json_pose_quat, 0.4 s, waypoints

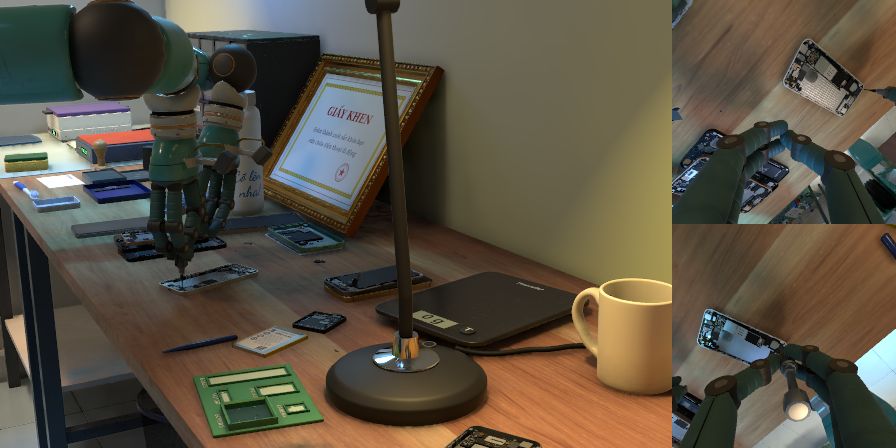R 507 -114 67, 0 0 -100, -71 -70 0, 4, tips 0 -11 145, 12 8 146, -12 12 146. L 581 20 57, -28 -12 -95, -70 -65 29, 0, tips 0 4 145, 12 -4 146, -12 -5 146. Base. Camera 172 -1256 391, 43 87 -25, 90 -45 -2
{"right": {"position": [0.507, -0.114, 0.067], "rotation": [0.001, -0.923, 0.385, -0.002], "gripper": 0.004, "thumb": [0.000, -0.011, 0.145], "index": [0.012, 0.008, 0.146], "middle": [-0.012, 0.012, 0.146]}, "left": {"position": [0.581, 0.020, 0.057], "rotation": [0.115, 0.903, -0.400, -0.106], "gripper": 0.000, "thumb": [0.000, 0.004, 0.145], "index": [0.012, -0.004, 0.146], "middle": [-0.012, -0.005, 0.146]}, "base": [0.000, 0.000, 0.000]}

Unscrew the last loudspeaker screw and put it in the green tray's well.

{"right": {"position": [0.504, -0.115, 0.071], "rotation": [0.000, -0.783, 0.622, -0.003], "gripper": 0.000, "thumb": [0.000, 0.003, 0.139], "index": [0.012, 0.003, 0.144], "middle": [-0.012, -0.004, 0.138]}, "left": {"position": [0.582, 0.020, 0.056], "thumb": [0.000, 0.003, 0.144], "index": [0.012, -0.003, 0.146], "middle": [-0.012, -0.004, 0.145]}, "base": [0.001, 0.000, 0.000]}
